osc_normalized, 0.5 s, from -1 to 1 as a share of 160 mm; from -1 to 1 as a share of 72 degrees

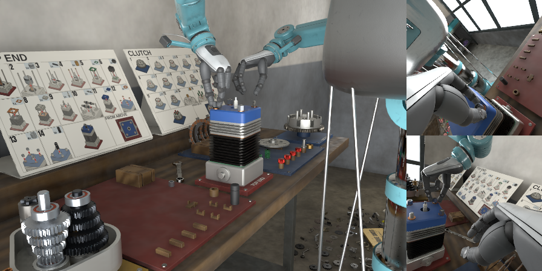R 515 -30 211, -32 39 -86, 52 84 19, 21, tips 15 29 125, 21 65 125, 4 65 125. L 432 156 204, 0 -1 -100, 99 10 0, 4, tips 15 -34 125, 16 -60 126, 7 -45 62. Base. Camera -312 704 340, 80 -55 -23, -57 -82 -1

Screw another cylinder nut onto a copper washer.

[0.000, 0.000, 0.000, 0.000, 0.000, 0.000, 0.57, 0.000, 0.000, 0.000, 0.000, 0.000, 0.000, 0.000, 0.000, 0.000, -0.002, 0.008, -0.004, 0.006, 0.002, 0.807, 0.73, -0.009, 0.037, -0.005, -0.004, -0.041, -0.006, 0.000, 0.008, 0.056, 0.000, 0.000, 0.000]
